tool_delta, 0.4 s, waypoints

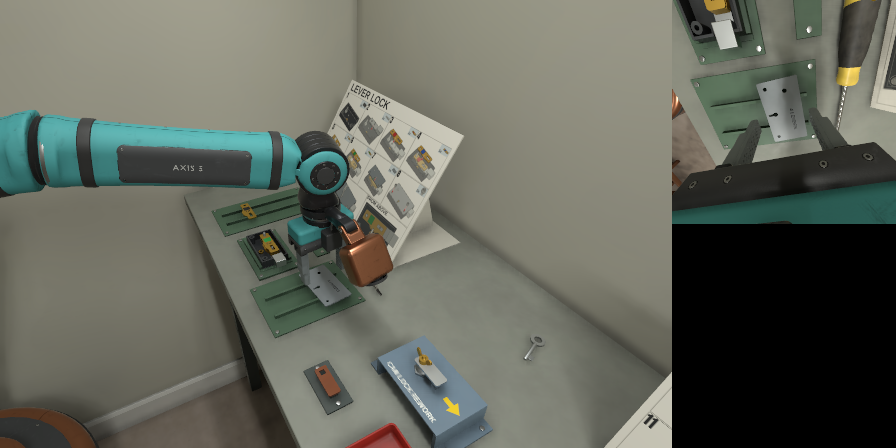R -35 522 601, 0 100 0, 84 0 54, 68. Camera 574, -1 57 82, 100 2 0

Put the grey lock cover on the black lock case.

R499501528500500500500
